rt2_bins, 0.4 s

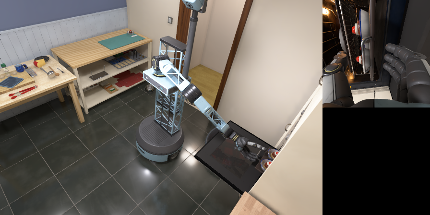R -46 1032 881, -7 99 -14, 0 -14 -99, 101, tips 0 -91 175, 30 32 178, 0 33 178, -30 33 178. Base. Camera 1122 1169 2085, -52 -55 -66, -76 65 5

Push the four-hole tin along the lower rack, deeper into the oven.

0 129 110 128 126 127 129 85 128 128 128 128 128 128 128 128 128 128 128 128 128 128 128
